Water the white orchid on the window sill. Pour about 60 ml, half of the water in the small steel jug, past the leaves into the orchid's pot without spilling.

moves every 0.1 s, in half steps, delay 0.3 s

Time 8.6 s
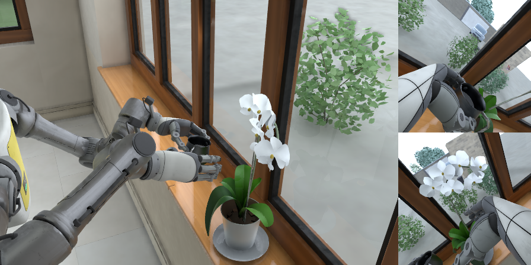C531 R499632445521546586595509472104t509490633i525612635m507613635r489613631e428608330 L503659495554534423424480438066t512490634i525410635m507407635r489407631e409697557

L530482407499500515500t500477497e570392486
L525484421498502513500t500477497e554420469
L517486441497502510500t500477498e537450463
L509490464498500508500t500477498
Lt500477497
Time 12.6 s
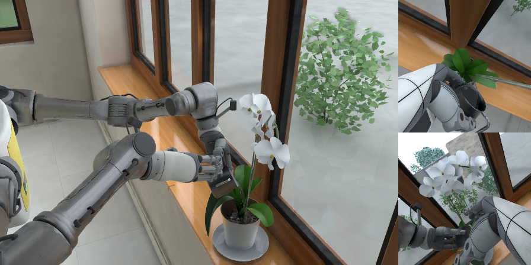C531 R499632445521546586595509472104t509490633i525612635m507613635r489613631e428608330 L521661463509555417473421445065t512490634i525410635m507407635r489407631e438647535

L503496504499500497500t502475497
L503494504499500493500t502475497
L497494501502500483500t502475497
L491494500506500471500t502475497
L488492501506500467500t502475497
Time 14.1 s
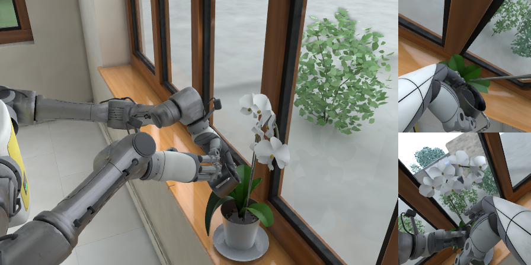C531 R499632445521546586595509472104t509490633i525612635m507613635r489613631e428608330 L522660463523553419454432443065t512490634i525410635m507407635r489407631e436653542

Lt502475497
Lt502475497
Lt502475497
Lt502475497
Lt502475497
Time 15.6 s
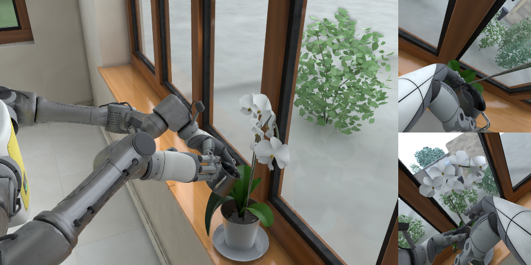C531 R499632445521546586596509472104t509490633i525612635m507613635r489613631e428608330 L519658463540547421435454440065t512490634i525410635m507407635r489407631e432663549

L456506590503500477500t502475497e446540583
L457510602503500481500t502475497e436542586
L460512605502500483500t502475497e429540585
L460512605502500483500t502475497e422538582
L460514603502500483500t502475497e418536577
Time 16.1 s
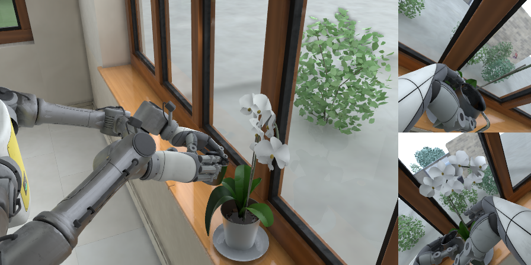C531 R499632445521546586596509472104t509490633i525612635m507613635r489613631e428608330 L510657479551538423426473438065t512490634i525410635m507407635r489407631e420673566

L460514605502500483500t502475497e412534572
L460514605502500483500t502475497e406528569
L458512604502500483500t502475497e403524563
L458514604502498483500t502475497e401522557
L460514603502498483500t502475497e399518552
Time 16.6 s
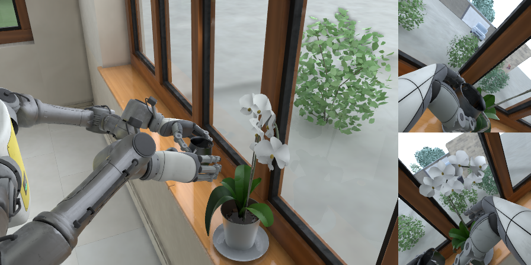C531 R499632445521546586596509472104t509490633i525612635m507613635r489613631e428608330 L500660506556532424423486437065t512490634i525410635m507407635r489407631e399681586

L460514603501500485500t502475497
L460518603503500486500t502475497
L466530602501498489500t502475497
L474542599t502475497e415500526
L478548596t502475497
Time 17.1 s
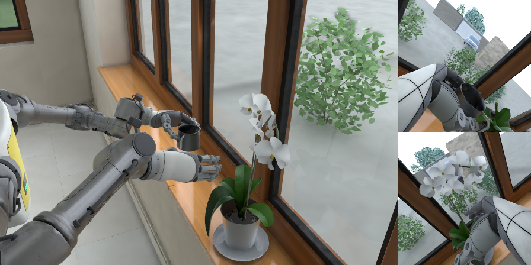C531 R499632445521546586596509472104t509490633i525612635m507613635r489613631e428609330 L492664530560526425423496437065t512490634i525410635m507407635r489407631e372686599

L478550595t502475497
L478552595500498500500t502475497
L479552597t502475497
L480552596t502475497
L478552595500498500500t502475497
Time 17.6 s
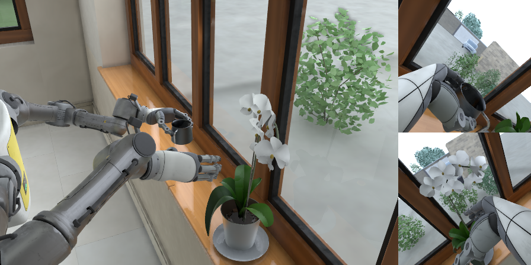C531 R499632445521546586596509472104t509490633i525612635m507613635r489613631e428608330 L486675556562524425423499436065t512490634i525410635m507407635r489407631e352684605

L478552595t502475497
L478552595500496500500t502475497
L481550594t502475497
L479550593t502475497
L478550595t502475497
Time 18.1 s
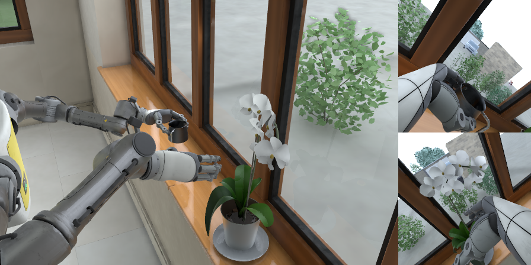C531 R499632445521546586596509472104t509490633i525612635m507613635r489613631e428608330 L481691583563524426424500435065t512490634i525410635m507407635r489407631e342680608

L478552595500498500500t502475497e507482508
L482558587t502475497
L484566575t502475497
L491568547502498501500t502475497
L499564520t502475497
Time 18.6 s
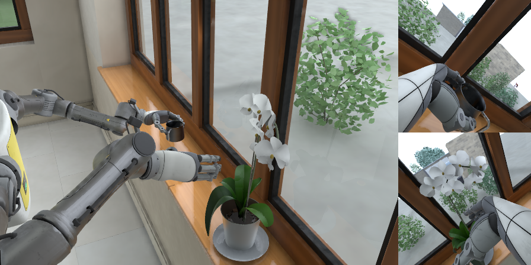C531 R498632445521546586596509472104t509490633i525612635m507613635r489613631e428608330 L476705607564524427424500434065t512490634i525410635m507407635r489407631e341675610

L502550501500498500500t502475497
L501532498t502475497
L499514497t502475497
Lt502475497
Lt502475497
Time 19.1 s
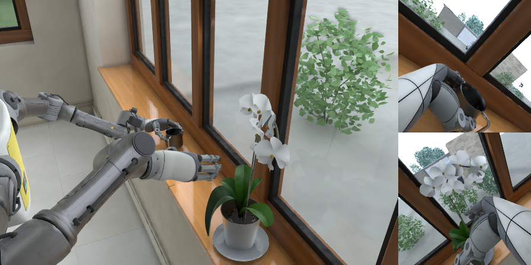C531 R499632445521546586595509472104t509490633i525612635m507613635r489613631e428608330 L475720613564524427425500434065t512490634i525410635m507407635r489407631e346680608

Lt502475497
Lt502475497
L498498499t502475497
L499498497t502475497
Lt502475497
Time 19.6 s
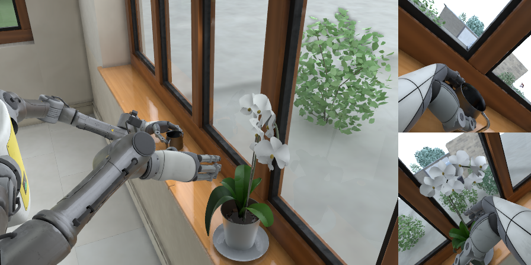C531 R499632445521546586596509472104t509490633i525612635m507613635r489613631e428608330 L475720613564524427425500434065t512490634i525410635m507407635r489407631e346681607

Lt502475497
Lt502475497
Lt502475497
Lt502475497
L500500500t501487500i500507500m500504500r500502500
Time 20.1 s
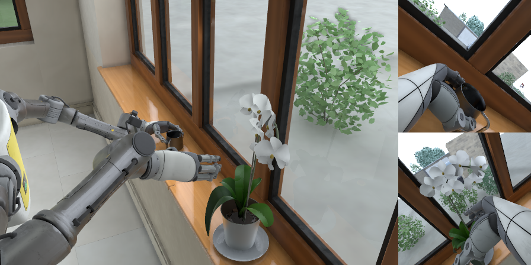C531 R499632445521546586595509472104t509490633i525612635m507613635r489613631e428608330 L476720613564524427425500434065t512490634i525410635m507407635r489407631e346681607

Lt500501500i500501500m500501500r500501500
Li500499500m500499500r500499500
hold
Lt500499500i500499500m500499500r500498500
Lt500501500i500498500m500498500r500498500
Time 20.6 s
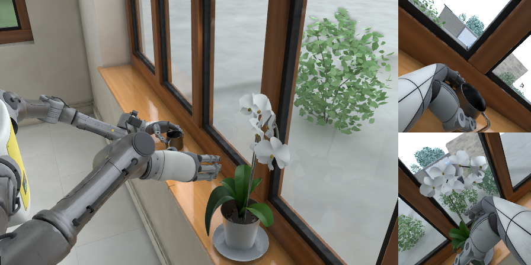C531 R498632445521546586596509472104t509490633i525612635m507613635r489613631e428608330 L476720613564524427425500434068t512492634i525409635m507406635r489407631e346681607

L498498499t499504500i500494500m500495500r500495500
Lt499508500i500491500m500492500r500492500
Li500492500m500492500r500492500
Lm500496500r500496500
Lt500501500m499500500
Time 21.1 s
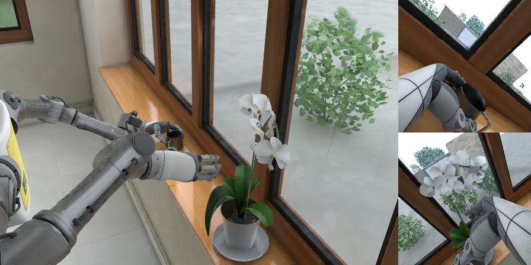C531 R499632445521546586595509472104t509490633i525612635m507613635r489613631e428608330 L476721613564524427425500434079t511497634i525403635m507401635r489401631e346681607

Lm500501500r500501500
L493496505t500499500m500501500
L483496516
L467492535
L450486553
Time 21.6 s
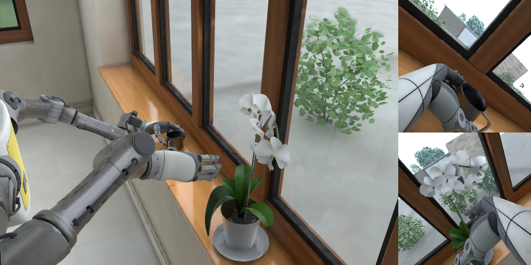C531 R499632445521546586595509472104t509490633i525612635m507613635r489613631e428608330 L476720613564524427425500434087t510501634i525398635m506397635r489397631e346681607

L440476564
L438462565
L440450564
L442446560
L452452550
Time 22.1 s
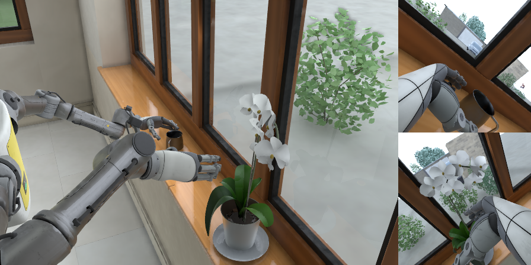C531 R498632445521546586596509472104t509490633i525612635m507613635r489613631e428608330 L463716627564524427425500434086t510500634i525398635m507397635r489397631e340673611

L463464537
L478478520
hold
L497496501
hold
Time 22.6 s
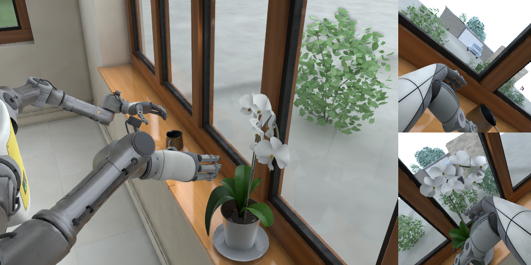C531 R498632445521546586596509472104t509490633i525612635m507613635r489613631e428608330 L453706638564524427425500434086t510500634i525398635m507397635r489397631e334663614

hold
hold
hold
hold
hold
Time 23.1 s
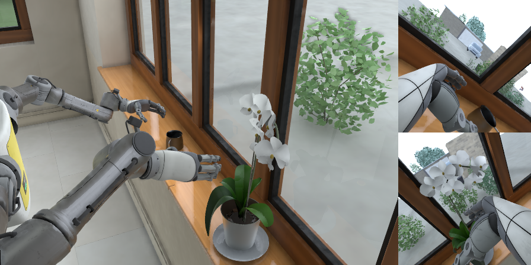C531 R498632445521546586596509472104t509490633i525612635m507613635r489613631e428608330 L452706639564524427425500434086t510500634i525398635m507397635r489397631e334662614

hold
hold
hold
hold
hold
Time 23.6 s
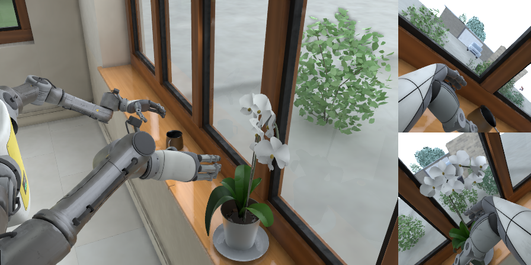C531 R498632445521546586596509472104t509490633i525612635m507613635r489613631e428608330 L453706639564524427425500434086t510500634i525398635m507397635r489397631e334662614

hold
hold
hold
hold
hold
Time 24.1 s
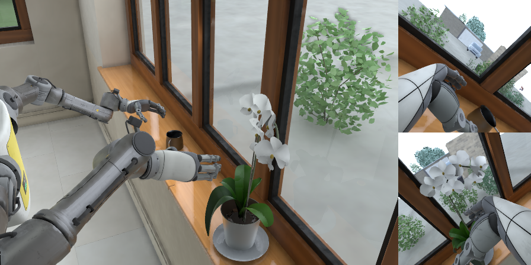C531 R498632445521546586596509472104t509490633i525612635m507613635r489613631e428608330 L453706639564524427425500434086t510500634i525398635m507397635r489397631e334662614

done
